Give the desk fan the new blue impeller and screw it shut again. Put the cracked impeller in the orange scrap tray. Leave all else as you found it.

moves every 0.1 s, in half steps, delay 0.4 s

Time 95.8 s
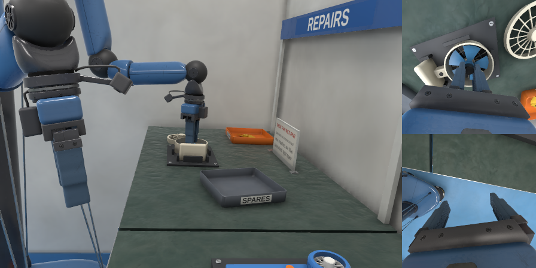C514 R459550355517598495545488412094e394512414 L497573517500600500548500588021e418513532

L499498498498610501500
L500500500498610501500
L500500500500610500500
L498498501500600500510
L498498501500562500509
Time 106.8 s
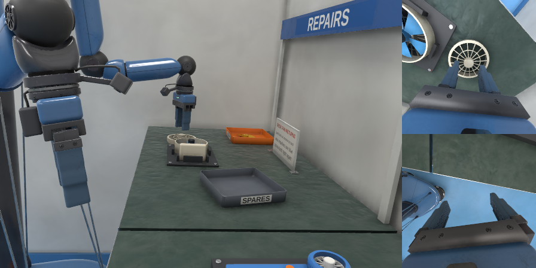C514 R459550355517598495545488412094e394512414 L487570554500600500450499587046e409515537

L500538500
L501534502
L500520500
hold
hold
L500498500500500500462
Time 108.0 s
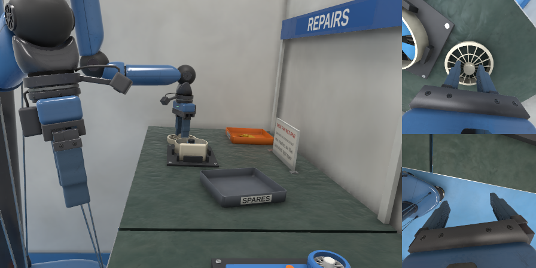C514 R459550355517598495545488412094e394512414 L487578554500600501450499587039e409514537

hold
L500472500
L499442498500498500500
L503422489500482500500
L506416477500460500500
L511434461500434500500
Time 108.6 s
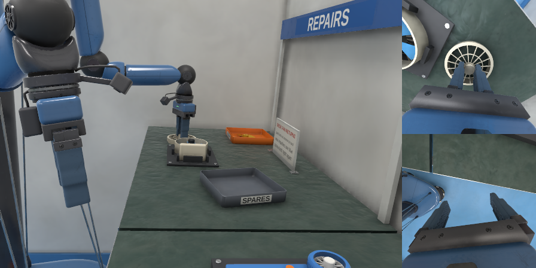C514 R459550355517598495545488412094e394512414 L487578554500600500450499587025e409514537

L514462448500414500500
L517482443500406500500
L517494443498402501500
L517500443498402499500
L514500442499402498500
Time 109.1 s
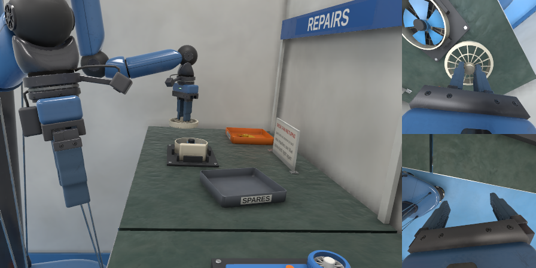C514 R459550355517598495545488412094e394512414 L488560549500600501427500568025e410514537

L514498442500402500500
L517500443500402500500
L517504443500402500500
L515510445499408498500
L511524459499430498500
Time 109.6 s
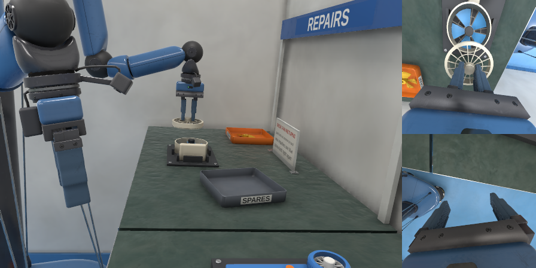C514 R459550355517598495545488412094e395512414 L493558533500600500401500484025e414514535

L506534477500456500500
L502524491500480500500
hold
hold
hold
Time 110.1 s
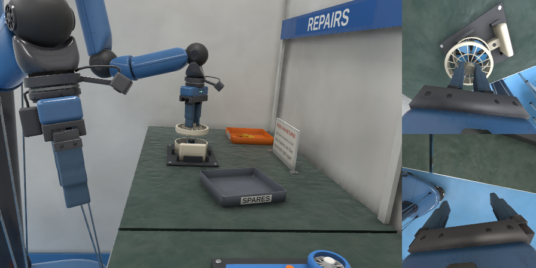C514 R459550355517598495545488412094e394512414 L497561519500600500446500416025e419513532

hold
L498506499
L498510499
L498512499
L500512500
L500512500
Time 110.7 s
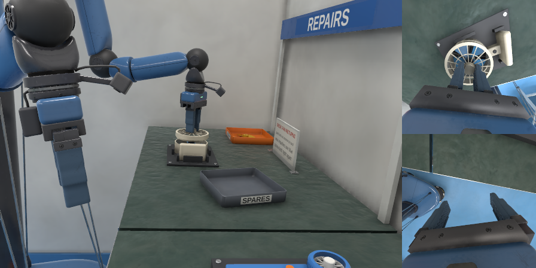C514 R459550355517598495545488412094e394512414 L497564517500600500454500411025e419513532

L500510500
L500506500
hold
hold
hold
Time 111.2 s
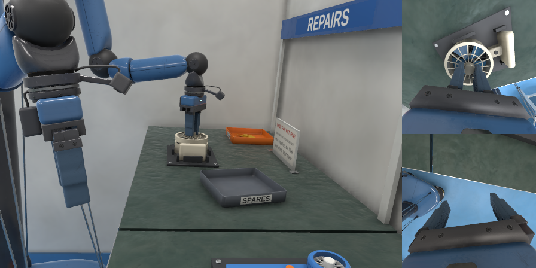C514 R459550355517598495545488412094e394512414 L497567517500600500454500411025e419513532

L500504500500544500500
L500504500500590500500
L500504500500606500500
L500504500500608500500
L500504500498608501500
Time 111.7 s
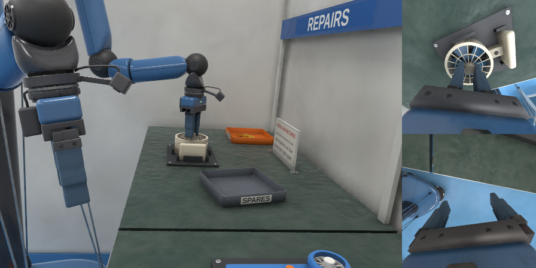C514 R459550355517598495545488412094e394512414 L497567517500600500450500413025e419513532

L500504500498608501500
L500504500500608500500
L500504500501608502500
L498504499501608502500
L498504499500608500500
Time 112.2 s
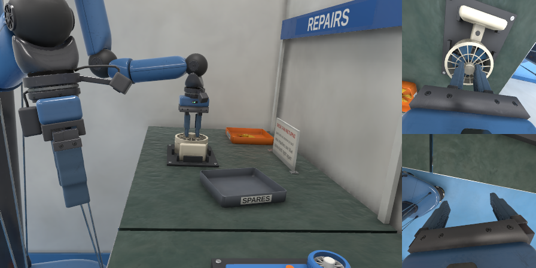C514 R459550355517598495545488412094e394512414 L497568517500600500400500495025e418513532

L498504501501610502500
L500504500501608502500
L498504501501608502500
L498504501501608502500
L498504501501608502500
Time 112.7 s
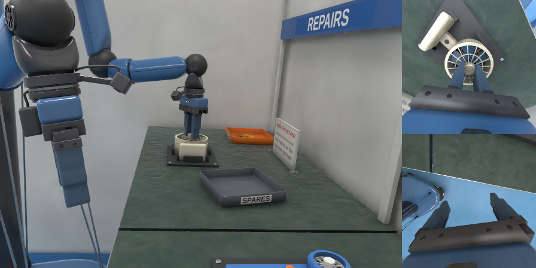C514 R459550355517598495545488412094e395512414 L497568517501600500443500582025e418513532

L498504501501608502500
L498504501501608502500
L498504501501608502500
L498504501501608502500
L498504501501608502500
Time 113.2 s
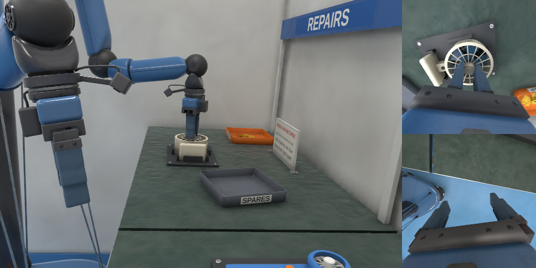C514 R459550355517598495545488411094e394512414 L497568517500600500540500592025e418513532

L498504501499608502500
L498502501499608502500
L501502502501608502500
L501502502501608502500
L498502501500608500500
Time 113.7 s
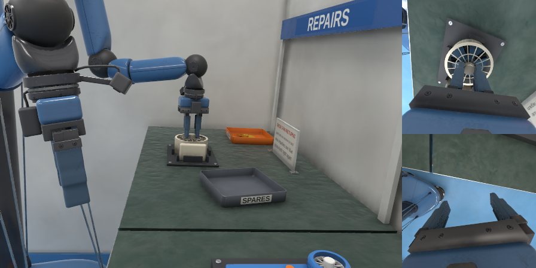C514 R459550355517598495545488412094e394512414 L497568517501600500599499514025e418513532

L500502500500608500500
L500502500501610502500
L500500500501602502500
L500500500500564500500
hold
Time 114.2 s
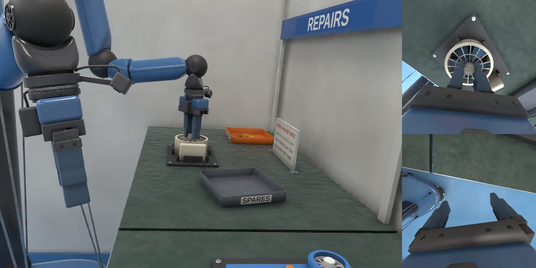C514 R459550355517598495545488412094e394512414 L497569517501600500564500423026e418513532

hold
L498500501500502500500
hold
L498500501500502500525
hold
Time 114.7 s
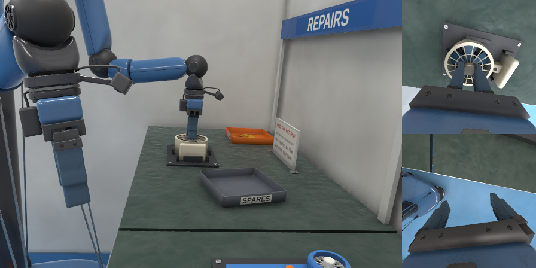C514 R459550355517598495545488412094e395512414 L497569517500600500512500401025e418513532

hold
hold
hold
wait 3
L502494499
L500468500
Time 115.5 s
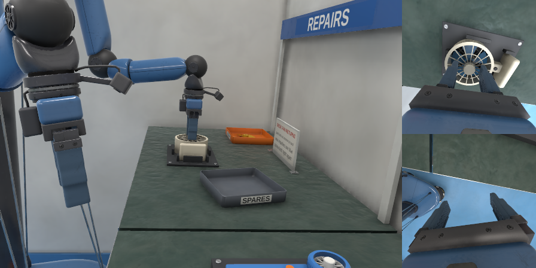C514 R459550355517598495545488412094e394512414 L496569517500600500511500401050e418513532

L496442501500500494509
L482432503501500481500
L469434507503502468517
L463446509503502462500
L463456509505502459525
L463460509505502459500
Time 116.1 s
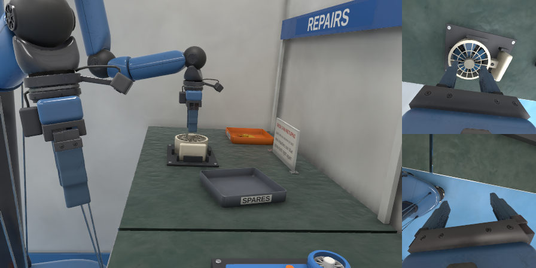C514 R459550355517598495545488411094e394512414 L496560517504600501511500401050e417513532

L465462508503502460505
L473470506502500466500
L478476504503500474500
L488486503502500485500
hold
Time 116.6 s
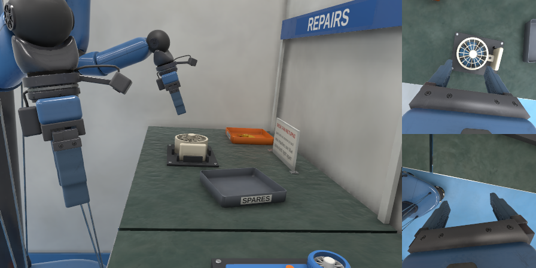C514 R459550355517598495545488411094e394512414 L486547519540592504509500400081e392514538

hold
hold
hold
hold
hold
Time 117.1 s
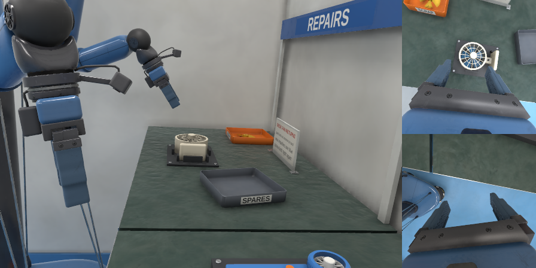C514 R459550355517598495545488412094e395512414 L482542520554584505509500400081e377511543

hold
hold
hold
hold
hold
hold
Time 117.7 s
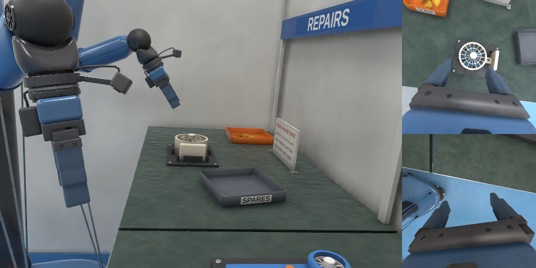C514 R459550355517598495545488412094e394512414 L482542520554584505509500400081e377512543

hold
hold
hold
hold
hold
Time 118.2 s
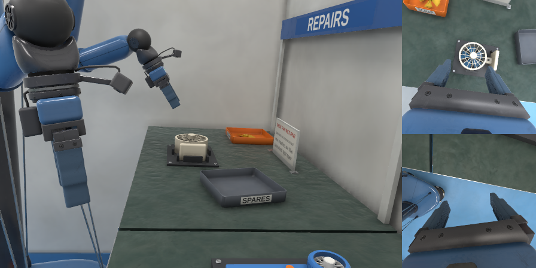C514 R459550355517598495545488412094e394512414 L482542520554584505509500400081e377512543

hold
hold
hold
hold
hold
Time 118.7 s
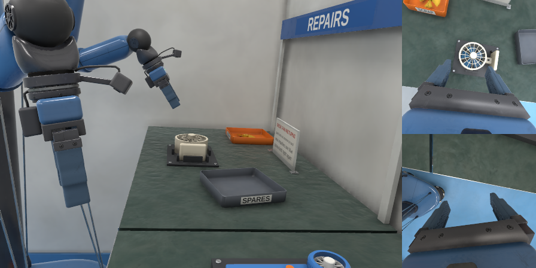C514 R459550355517598495545488412094e394512414 L482542520554584505509500400081e377512543

done
